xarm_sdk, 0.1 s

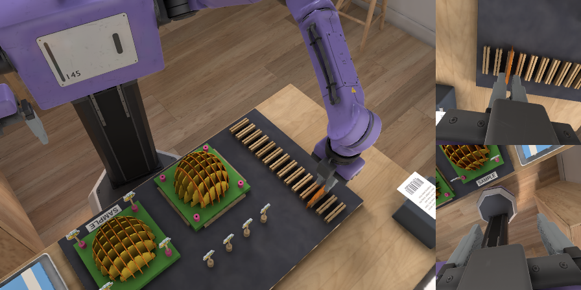R 340 -199 302, 0 0 -100, 0 -100 0, 94. L 594 373 109, 0 0 -100, -97 -23 0, 12. Base. Camera 847 -24 847, -51 24 -82, 44 90 -1
right.set_servo_cartesian([339.6, -199.3, 301.8, -180.0, 0.0, -0.1])
right.set_gripper_position(850)
left.set_servo_cartesian([594.0, 372.9, 108.9, -180.0, -0.2, -76.7])
left.set_gripper_position(107)
base.move(0.0, 0.0, 0.0)

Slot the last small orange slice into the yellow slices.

right.set_servo_cartesian([339.7, -199.4, 301.7, -180.0, 0.0, -0.1])
left.set_servo_cartesian([593.2, 373.4, 99.7, -180.0, -0.2, -76.6])
base.move(-0.1, 0.0, 0.0)
